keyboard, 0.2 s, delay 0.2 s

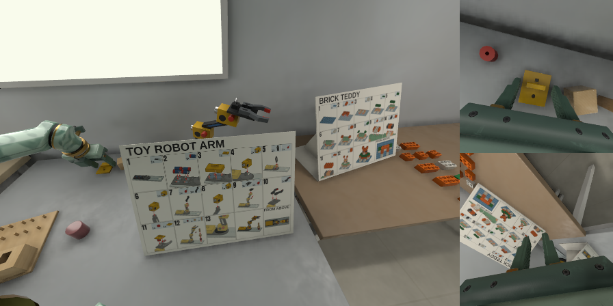R 515 270 129, -20 72 67, -43 55 -72, 22. L -522 463 439, -5 94 34, 99 0 14, 58. Base. Head 18 42. Camera 485, 0 67 74, 100 0 0

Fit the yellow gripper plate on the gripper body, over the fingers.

L> r3 x34
